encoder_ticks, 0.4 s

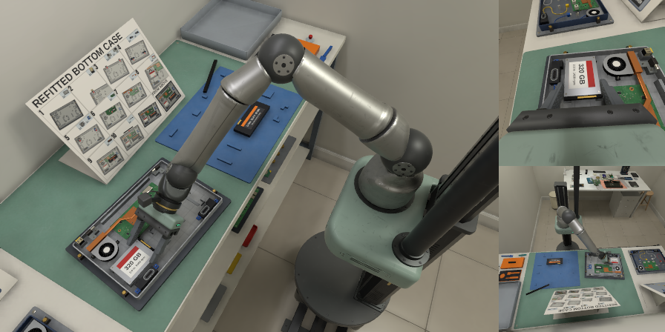R joints -9 53 30 97 80 21 46, 528 457 32, 10 79 -60, 99 -12 1, 69. Torso joints 519. Base. Camera 133 640 891, 27 -51 -82, -88 -47 1
1941,2650,2390,3154,2954,2286,2569,69,519,0,0,2048

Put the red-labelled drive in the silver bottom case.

1941,2649,2391,3155,2954,2286,2569,84,519,0,0,2048
